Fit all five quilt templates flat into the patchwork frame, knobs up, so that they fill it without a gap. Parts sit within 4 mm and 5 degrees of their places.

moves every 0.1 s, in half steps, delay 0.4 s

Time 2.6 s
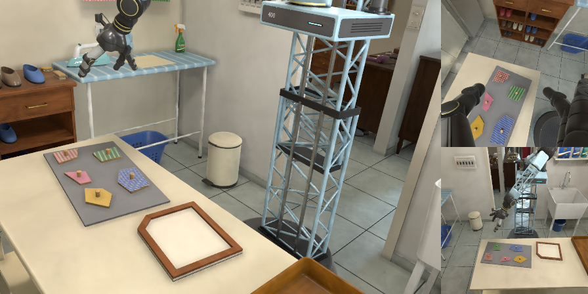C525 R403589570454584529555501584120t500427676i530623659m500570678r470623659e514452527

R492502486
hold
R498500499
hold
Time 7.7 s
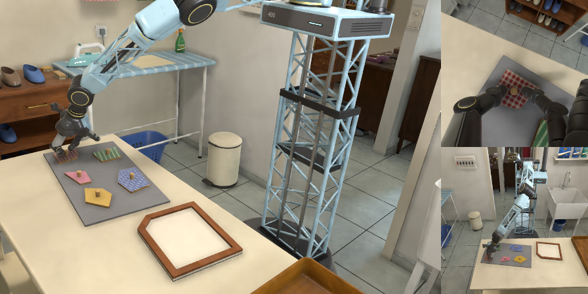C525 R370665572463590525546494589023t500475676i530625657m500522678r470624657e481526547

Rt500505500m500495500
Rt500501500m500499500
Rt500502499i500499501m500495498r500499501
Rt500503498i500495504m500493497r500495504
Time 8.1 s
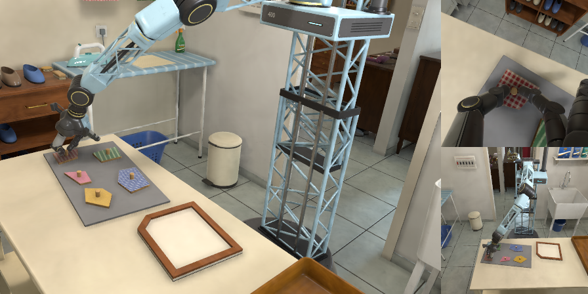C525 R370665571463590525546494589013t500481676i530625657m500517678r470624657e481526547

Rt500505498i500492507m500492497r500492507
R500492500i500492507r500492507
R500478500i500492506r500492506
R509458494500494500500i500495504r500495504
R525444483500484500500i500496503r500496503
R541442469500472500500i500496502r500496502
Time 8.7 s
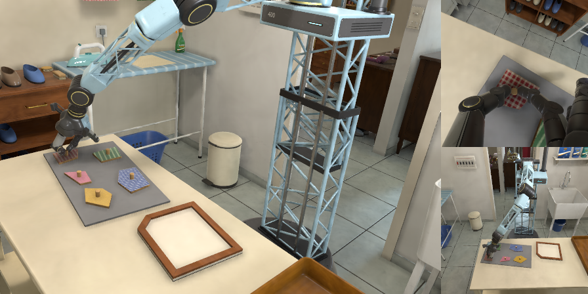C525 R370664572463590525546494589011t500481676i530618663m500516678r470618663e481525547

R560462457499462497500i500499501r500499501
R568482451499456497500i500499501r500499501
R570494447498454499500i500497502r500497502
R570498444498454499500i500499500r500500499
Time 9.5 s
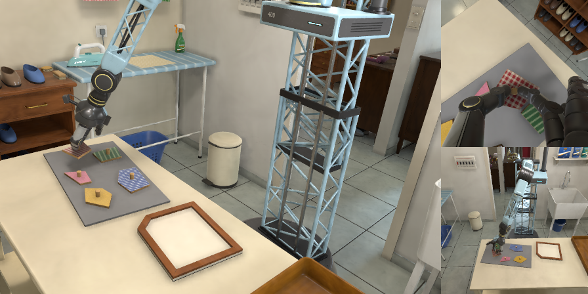C525 R390651556456589506501494600011t500482676i530609670m500516678r470609670e476488552

R569500446497454498500
R568502448498454499500
R568502448499454497500
R568502448498454496500
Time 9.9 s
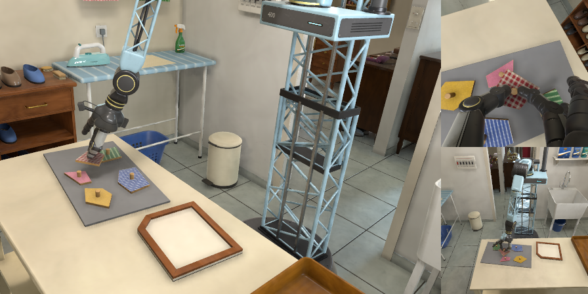C525 R406651543456590491468494594011t500482676i530606671m500516678r470606671e473480560

R568502448497454498500
R568502448498454499500
R568502448499454497500
R568504448499456497500e494506510
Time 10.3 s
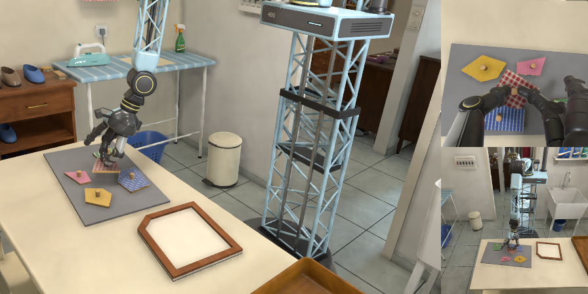C525 R421651531462590477437494577011t500482676i530604672m500516678r470603672e470477566

R567502449499456497500
R568502448499454497500
R568502448498454499500
R566502447498454499500
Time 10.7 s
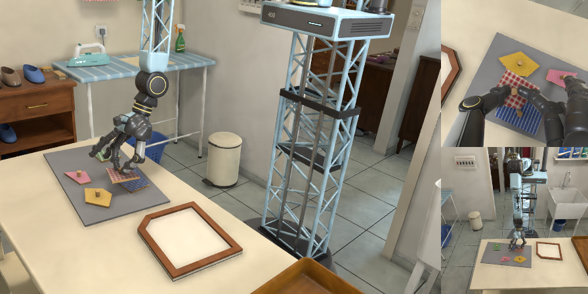C525 R436651519473590465414494551011t500482676i530604672m500516678r470603672e470477567

R566502447499454497500
R566502447499454497500
R566502447499454497500
R566502447501456498500
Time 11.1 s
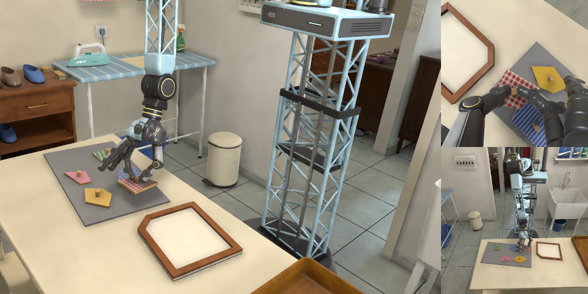C525 R451651506486590458402494518011t500482676i530604672m500516678r470603672e469478568

R564500446501456498500
R565500444499454497500
R565500444498454499500
R565500444498454499500e486556519
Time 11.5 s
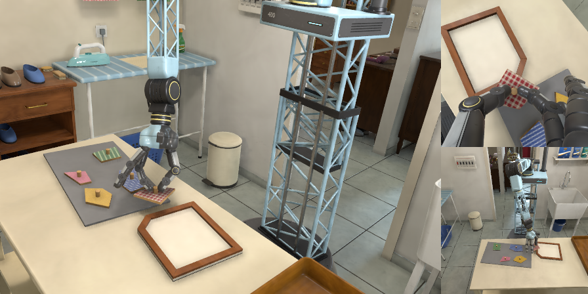C525 R467651494502590456402494484011t500482676i530604672m500516678r470603672e467482570

R568500443499454497500e487566518
R567500445501456498500e492568509
R565500444500456500500e500566493
R566504442498456499500
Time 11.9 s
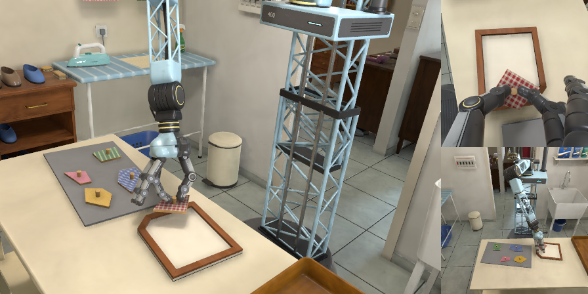C525 R482651481517590460413494450011t500482676i530604672m500516678r470603672e465492572

R569510442499456497500
R560520448498462499500
R545534462498474499500
R528538477500486500500
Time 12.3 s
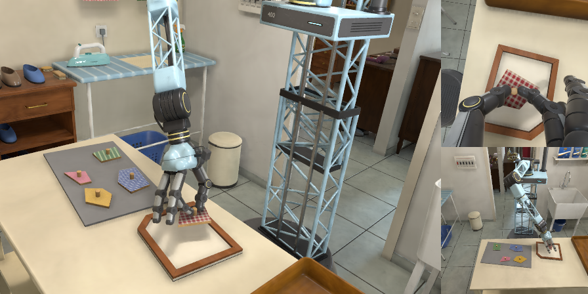C525 R497651469530590468435495424011t500482676i530604672m500516678r470603672e465506571

R511528490
R502514497
hold
R499502502
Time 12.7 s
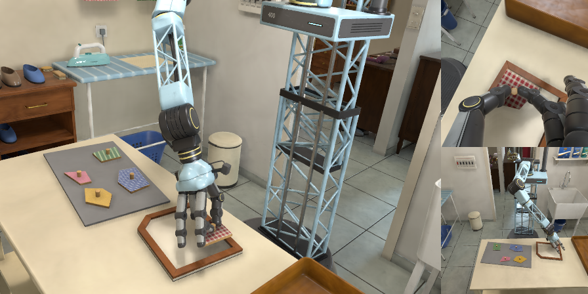C525 R507658461537590476453495412011t500482676i530604672m500516678r470603672e469518563

hold
hold
hold
R497504501497500501500
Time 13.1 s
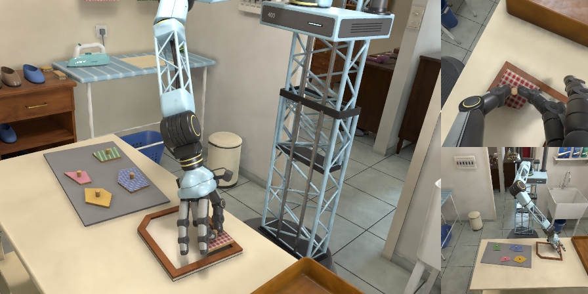C525 R507660460536590475453495412011t500482676i530604672m500516678r470603672e470520563

R494508499
R494510499499500502500
R496508500499502502500
R498508499
R499510502
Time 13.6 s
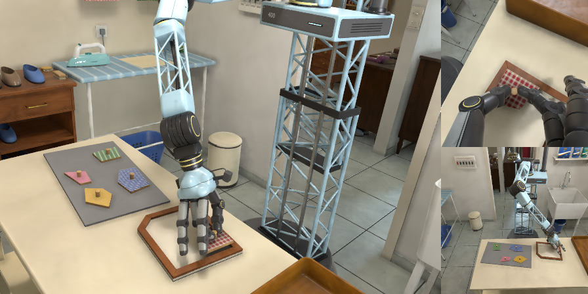C525 R507661460536590474453494412011t500482676i530604672m500516678r470603672e470521563

R500510500
R501508498
R504504500
R504502500e500508504
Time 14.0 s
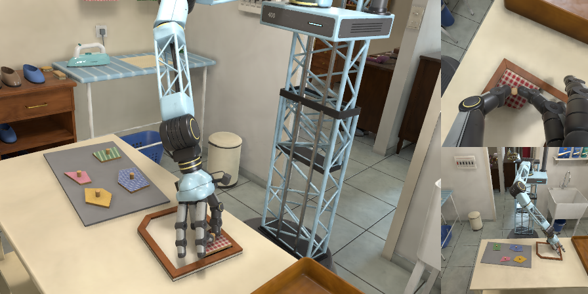C525 R506663460535590474452493412011t500482676i530604672m500516678r470603672e470522563

R504502500e500508504
R503504499e501506503
R503504499e502502497
hold
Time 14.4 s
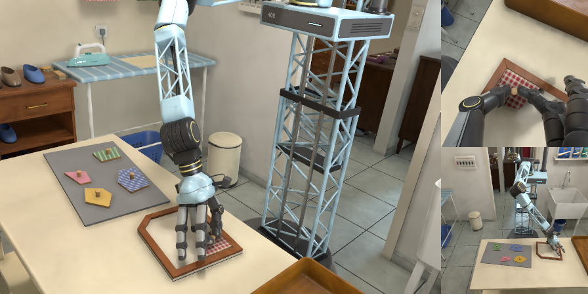C525 R507664460535590474452493412011t500482676i530604672m500516678r470603672e471524563

hold
hold
Rt500502499m500497499
Rt500499500m500499500
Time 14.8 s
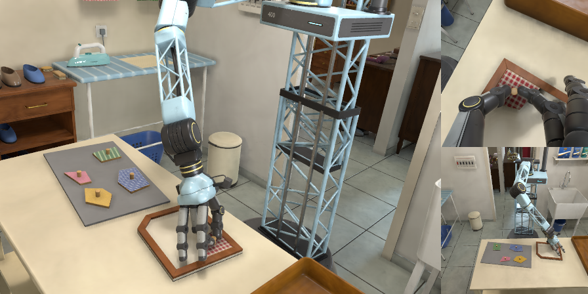C525 R507665460535590474452493412012t500481676i530604672m500516678r470603672e471524563

Rm500501500
Rt500499500
Rt500499500m500501500
Rt500498500m500501500
Rt500497500m500503500
Rt500498500
Ri500507496r500507496
Ri500513491r500514491
R500492500t500497500i500513491m500503500r500516489
R500478500i500510492m500504500r500514490
R491458506500502500500t500497500i500509492m500503500r500509493
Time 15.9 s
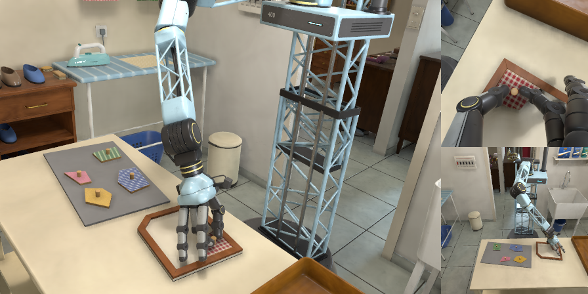C525 R507665460535590474452493412018t500478676i530605671m500520678r470604672e471524563

R475438517500508500500i500507494r500506495
R452438532500514500500
R430460548501518498500e468462563
R418482557501520498500i500501499r500501498e468480574
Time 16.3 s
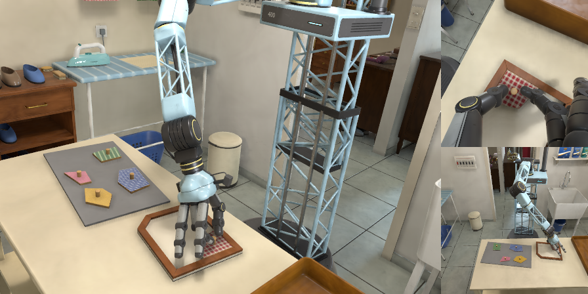C525 R507660460535590473452493413024t500475676i530619662m500523678r470622660e470520563

R414492560501522498500r500502498e472488572
R416498559501522498500r500503497
R415502561500522500500
R412502558500522500500
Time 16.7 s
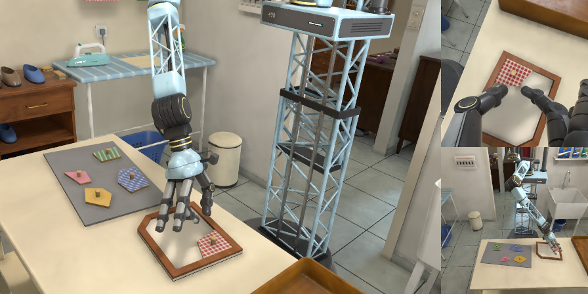C525 R492651470531590469441493420025t500475676i530624657m500523678r470623659e463509575

R411500560500522500500e483502569
R414500559500522500500
R414500559500522500500
R415500558500522500500
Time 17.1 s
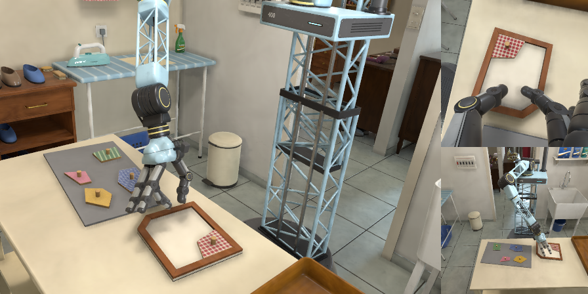C525 R473651483526590464428493431025t500475676i530625657m500523678r470622659e459507589

R415500558500522500500
R414500559500524500500
R414500559500524500500e496506556
R414500559500522500500e497510557
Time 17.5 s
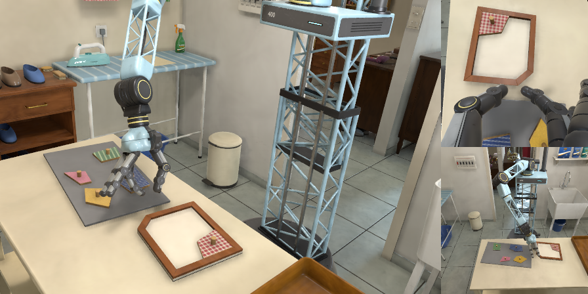C525 R454651495520590460417494444025t500475676i530625657m500523678r470622659e456507604

R414500560500522500500e499508551
R416500559500522500500e499512547
R415500558500522500500
R415500558500522500500
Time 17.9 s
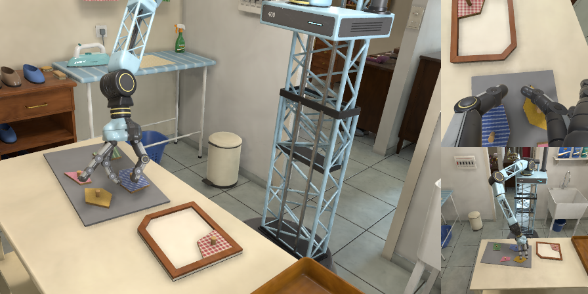C525 R435651509513590457409494459025t500475676i530625657m500523678r470622659e455508616

R414500559500522500500
R415504558502522501500
R416508556502522501500e505522526
R430516548500520500500e505530522
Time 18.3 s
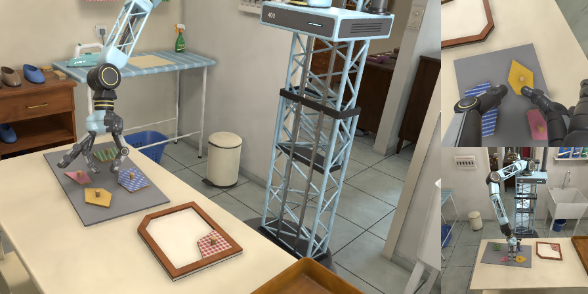C525 R416651521506589456403495475025t500475676i530625657m500523678r470622659e455511626

R446528537500514500500
R466530521
R486524508501504503500
R496514502501502503500
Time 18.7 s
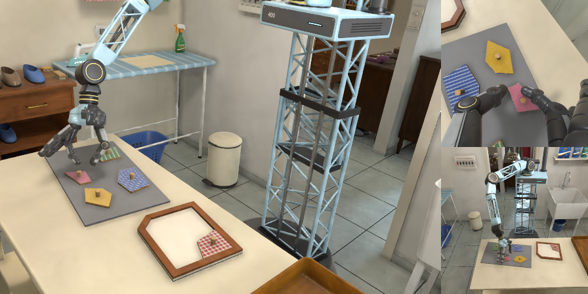C525 R398653534500590456400495491025t500475676i530625657m500523678r470622659e456516631

hold
hold
hold
R501516503
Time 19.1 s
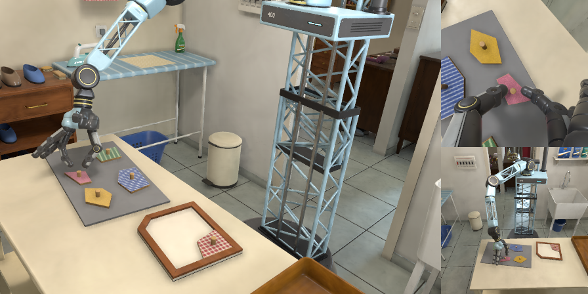C525 R393658537498590456400495495025t500475676i530625657m500523678r470622659e457522631

R501532506
R502534504
R499526502
R500514500
